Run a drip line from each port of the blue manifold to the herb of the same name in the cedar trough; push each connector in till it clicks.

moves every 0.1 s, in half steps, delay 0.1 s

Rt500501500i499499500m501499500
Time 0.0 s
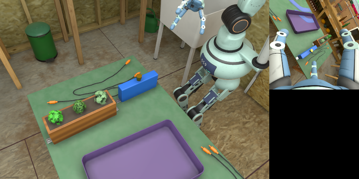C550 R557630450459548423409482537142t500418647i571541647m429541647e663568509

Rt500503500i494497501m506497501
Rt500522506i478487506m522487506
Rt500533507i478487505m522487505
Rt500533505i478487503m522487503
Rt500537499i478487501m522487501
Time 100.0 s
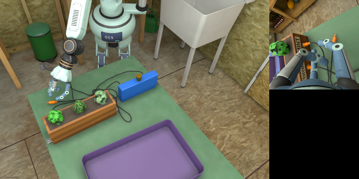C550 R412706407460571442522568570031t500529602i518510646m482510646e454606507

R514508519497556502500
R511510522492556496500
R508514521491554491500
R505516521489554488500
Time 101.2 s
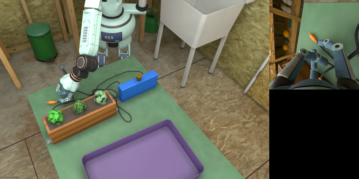C550 R414719417437576484574565518031t500529602i518510646m482510646e461621498

hold
R499502498
R492510496
R483520493
R476530490501502502500
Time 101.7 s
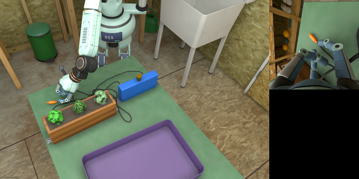C550 R412721417437576484574565518031t500529602i518510646m482510646e461622497

R477534492
R484530494
R490518497
R494508499
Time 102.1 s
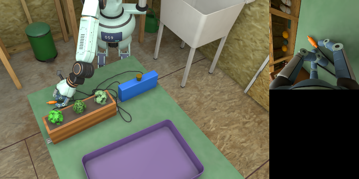C550 R408727415436575485573566518031t500529602i518510646m482510646e459629495

Ri500501501m499502501
Ri500503501m499503501
Ri501504502m498505502
Ri491498501m509497501
Ri484492494m516492494
Rm514493494
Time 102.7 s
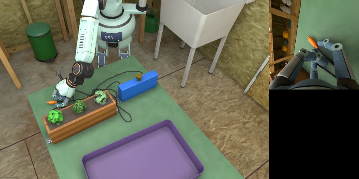C550 R408727415436575485573566518030t500529602i517509646m483510646e458630495

R500502500m510495494
Ri492499497m508499497
hold
Ri492500497m508500497
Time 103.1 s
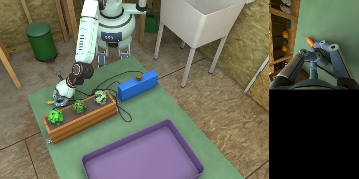C550 R408728415436575485573566518017t500529603i510503645m490503644e458630495

Rt500500499
hold
hold
R497482502
R499462508500498500500
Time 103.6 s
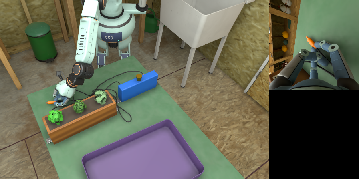C550 R408727415436575485573566518017t500529601i510504645m490504645e458630495

R511444529501488502500
R527434552503476505500
R545440569507466507500
R556454578507460507500
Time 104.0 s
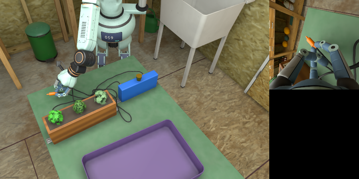C550 R411715423436574478568567528017t500528602i510504645m490504645e460615501

R564466579507456507500
R572474579507456507500
R577484573509456506500
R581490565508454504500
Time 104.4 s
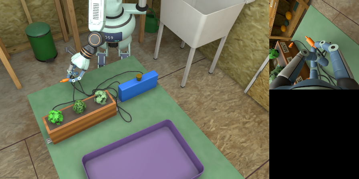C550 R426708439442572461551569551017t500529601i510504645m490504645e466595515

R586496559508452504500
R590500553506452505500
R593504547505452504500t500500501
R592506542504450502500
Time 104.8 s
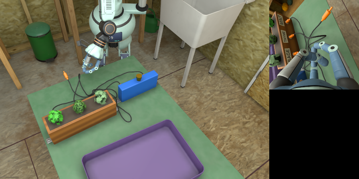C550 R443707450454572448530568567013t500529601i506504644m494504643e471586525

R575506532503458500500
R538504515
Rt500500499
hold
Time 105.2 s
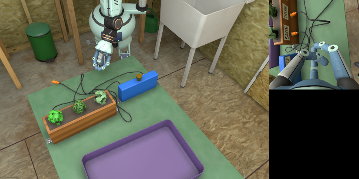C550 R459708457469572438509567574013t500529602i506504644m494504643e474583530

hold
R500500500
Ri512506503m488507503
Rt500500501
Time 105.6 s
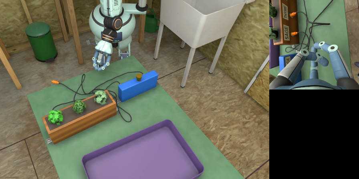C550 R459708456469572438509567574014t500529601i507504644m494504644e474583530

hold
hold
hold
hold
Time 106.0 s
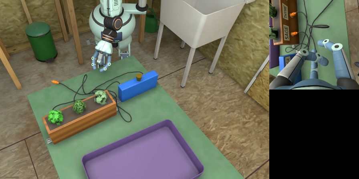C550 R459708456469572438510567574031t500529602i518510647m482511646e474583529

hold
hold
hold
hold
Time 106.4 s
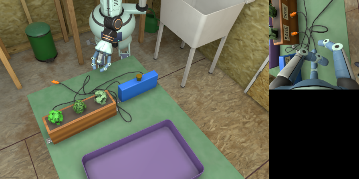C550 R459708456469572438510567574031t500529602i518510647m482511646e474583529

hold
hold
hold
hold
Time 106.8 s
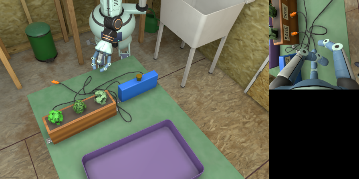C550 R459708456469572438510567574031t500529602i518510647m482511646e474583529

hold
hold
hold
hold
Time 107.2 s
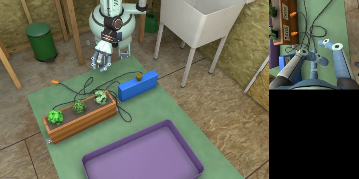C550 R459708456469572438510567574031t500529602i518510647m482511646e474583529

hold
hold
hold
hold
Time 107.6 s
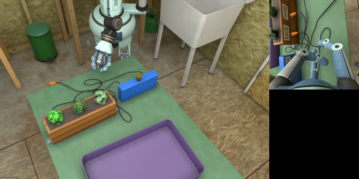C550 R459708456469572438510567574031t500529602i518510647m482511646e474583529

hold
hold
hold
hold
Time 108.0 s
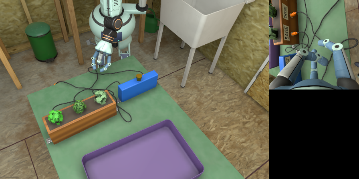C550 R459708456469572438510567574031t500529602i518510647m482511646e474583529

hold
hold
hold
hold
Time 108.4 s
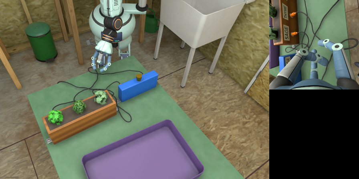C550 R459708456469572438510567574031t500529602i518510647m482511646e474583529

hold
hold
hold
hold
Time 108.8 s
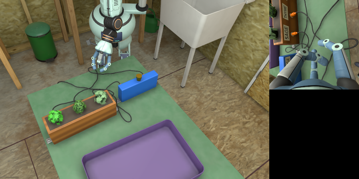C550 R459708456469572438510567574031t500529602i518510647m482511646e474583529

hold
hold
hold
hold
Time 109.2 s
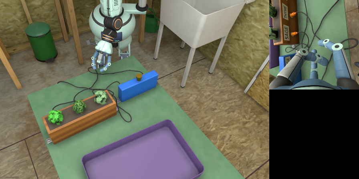C550 R459708456469572438510567574031t500529602i518510647m482511646e474583529

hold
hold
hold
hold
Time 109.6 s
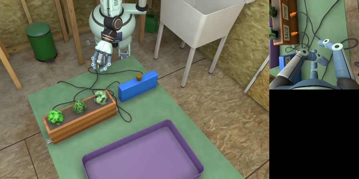C550 R459708456469572438510567574031t500529602i518510647m482511646e474583529

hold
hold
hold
R500498500
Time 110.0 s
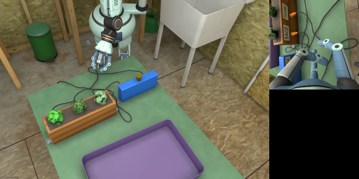C550 R459708456469572438510567574031t500529602i518510647m482511646e474583529

R494492499500506500500
R484488499499514498500
R469490498498530494500
R452496495497546492500
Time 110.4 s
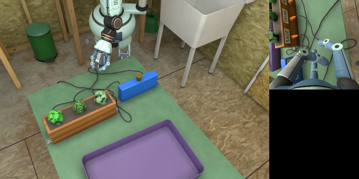C550 R456706456465572441516567572031t500529602i518510647m482511646e474582530

R441502493497556490500
R438504493497558490500
R437506494497558490500
R437506494497558490500
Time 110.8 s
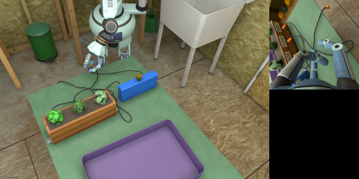C550 R443707456450575457549566557031t500529602i518510647m482511646e472584527

R435508495497560490500
R432508495497560490500
R432508495497560490500
R434508493497560490500
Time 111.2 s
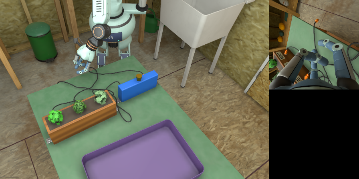C550 R428708455442579480574561528031t500529602i518510647m482511646e468589521

R434510493496560488500
R432510495498558487500
R433512496498558487500
R435514495498558487500
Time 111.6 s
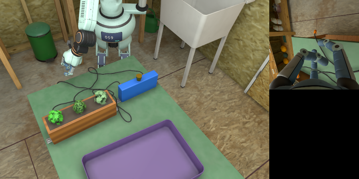C550 R414710455446584504584554491031t500529602i518510647m482511646e461596514

R443518496498550487500
R454522498499540488500
R472522498498524494500
R489522498499510498500
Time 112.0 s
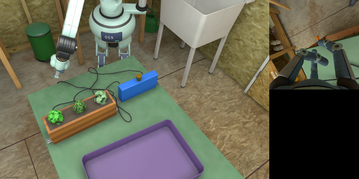C550 R403715454459589520580546461031t500529602i518510647m482511646e451606508

R497514500
hold
R500500500500500500500
hold
hold
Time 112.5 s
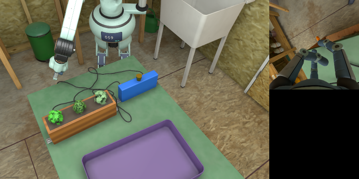C550 R402717454460589521579545459031t500529602i518510647m482511646e449609507

R498500504496506501500
R497502510488514501500
R496506515477522499500
R494508519468528496500
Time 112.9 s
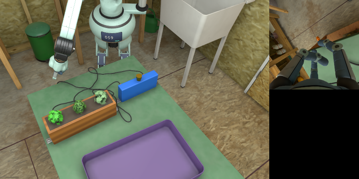C550 R401718456461590518576543451031t500529602i518510647m482511646e449608508

R492510523460530492500
R492512523457524489500
R493514525456516487500
R495516523456508490500
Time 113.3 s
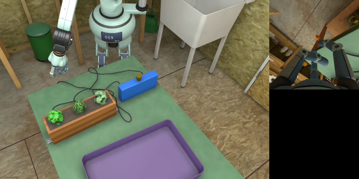C550 R400721460468595497566520428031t500529602i518510647m482511646e447600515

R496518522454504491500
R496518522455500493500
R497516520458498493500
R500516517461498494500
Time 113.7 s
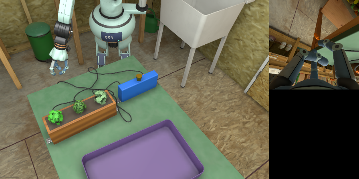C550 R399724464473590467565491424031t500529602i518510647m482511646e443594521

R498518518461498491500
R494522519461500484500
R493526507468504479500
R491530491482504478500
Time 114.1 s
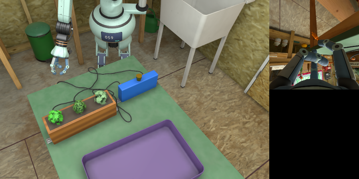C550 R398728467481579442562464430031t500529602i518510647m482511646e435596523

R493526480494502485500
R498520480
R501510487
R501504494
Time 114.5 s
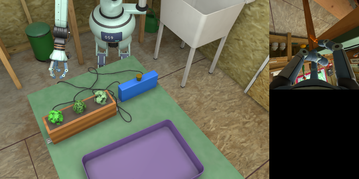C550 R398733463487578439557455431031t500529602i518510647m482511646e429603520

hold
hold
R497508492500498500500
R494518482500496500500
R494524475500494500500
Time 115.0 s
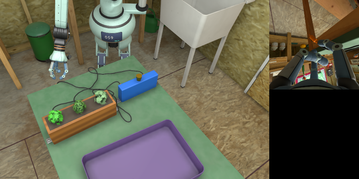C550 R397734462487578438558455432031t500529602i518510647m482511646e429604519

R497524472501492502500
R501518477
R502512486
R501506494
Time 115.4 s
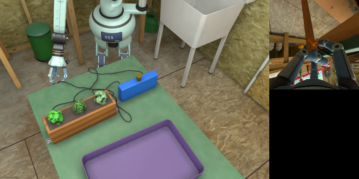C550 R397739457490578438561456434031t500529602i518510647m482511646e427609516

hold
hold
hold
Ri491495500m508495500
Ri485492495m514492496
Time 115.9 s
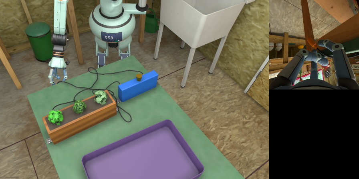C550 R397740456490578438561456434031t500529602i518510647m482511647e427610515

Ri484491494m515491495
Ri488493494m513492494
Ri482492489m517492490
Ri482495489m517494490
